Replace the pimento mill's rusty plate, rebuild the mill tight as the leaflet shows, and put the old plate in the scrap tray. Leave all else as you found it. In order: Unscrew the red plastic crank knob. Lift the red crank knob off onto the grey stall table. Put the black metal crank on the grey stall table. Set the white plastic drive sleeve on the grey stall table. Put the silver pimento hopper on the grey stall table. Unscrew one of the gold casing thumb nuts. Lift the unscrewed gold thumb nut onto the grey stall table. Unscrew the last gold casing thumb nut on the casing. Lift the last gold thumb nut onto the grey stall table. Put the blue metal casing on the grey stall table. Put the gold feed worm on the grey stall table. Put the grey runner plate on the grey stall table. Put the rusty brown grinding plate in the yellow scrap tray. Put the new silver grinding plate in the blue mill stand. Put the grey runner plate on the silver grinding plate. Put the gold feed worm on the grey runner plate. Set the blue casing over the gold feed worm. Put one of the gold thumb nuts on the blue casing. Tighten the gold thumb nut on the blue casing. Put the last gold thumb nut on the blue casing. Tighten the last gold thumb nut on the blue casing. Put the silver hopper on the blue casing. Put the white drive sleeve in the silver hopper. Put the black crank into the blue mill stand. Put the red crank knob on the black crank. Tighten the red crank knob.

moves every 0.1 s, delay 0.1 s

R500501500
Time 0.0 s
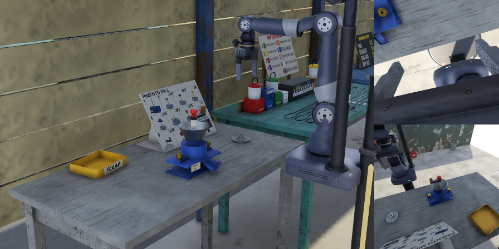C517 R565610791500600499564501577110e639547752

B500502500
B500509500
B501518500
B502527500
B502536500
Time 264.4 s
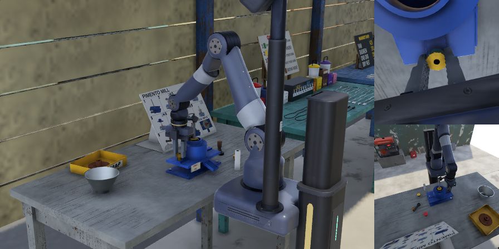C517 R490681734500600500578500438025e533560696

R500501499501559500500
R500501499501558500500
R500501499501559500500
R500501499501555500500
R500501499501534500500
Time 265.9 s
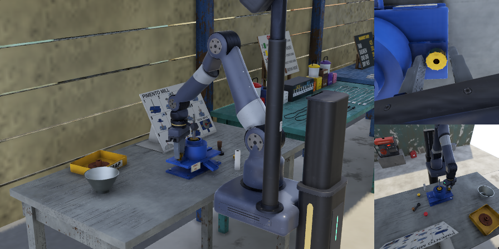C517 R490681734500600500466500406037e533560696

R501501500500443500500
R501501500500442500500
R501500500500442500500
R500500500500442500500
R500501500500442499500
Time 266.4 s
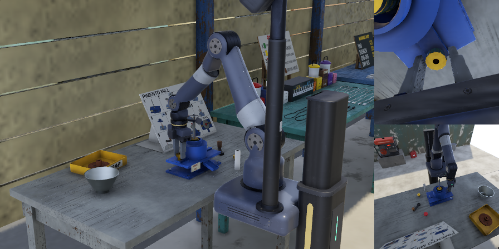C517 R490681734500600500567500426037e533560696

R500501500500442499500
R500500500499442500500
R501500500499442500500
R501501500500442500500
R500501500500442500500
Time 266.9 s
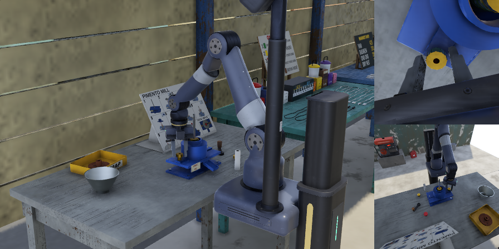C517 R491681734500600500597500525037e533560696

R500501500500441499500
R500501500500442499500
R500500500500442500500
R501500500500441500500
R501501500500442500500
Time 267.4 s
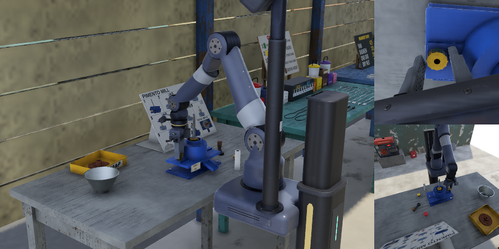C517 R490681734500600500522500598037e533560696

R500501500499441499500
R500501500500442499500
R500500500500455500463
R501500499500479500500
R501501500500494500500
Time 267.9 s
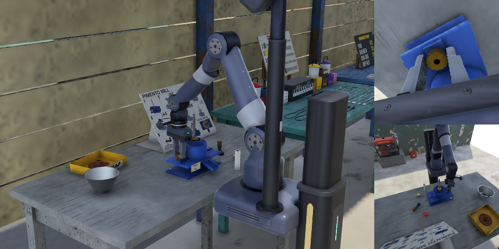C517 R490681734500600500433500574028e532560696

hold
R501501500500514500500
R501501500500537500500
R501501500500553500500
R501501500500558500500
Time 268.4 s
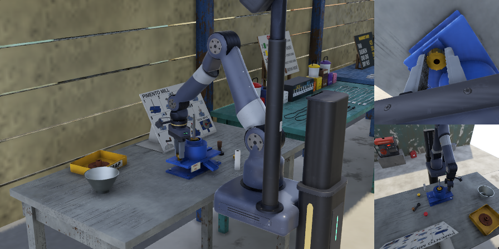C517 R490681734500600500462500592027e532560696

R501501499501558501500
R501501499501559500500
R501501499501559500500
R501501499501558500500
R501501499501558500500
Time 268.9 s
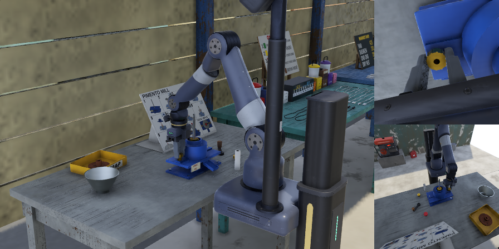C517 R490681734500600500565500576027e532560696

R501501499501559500500
R501501499501558500500
R501501499501558500500
R500501499501558500500
R500501499501558500500
